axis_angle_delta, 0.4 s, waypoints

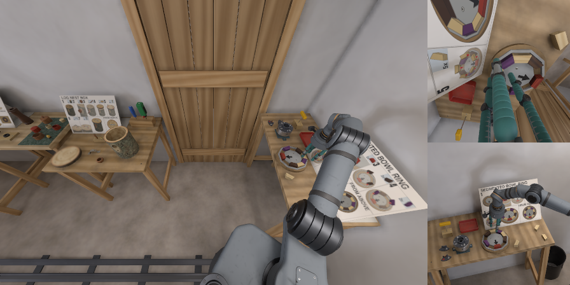R 743 12 77, 10 -2 -99, -99 -7 -10, 49. Base. Camera 3 212 821, 52 35 -78, 57 -82 0

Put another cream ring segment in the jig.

position: -14.0 -7.2 0.1; rotation: 0.18 0.50 -0.85 6.0
base: 0.0 0.0 0.0
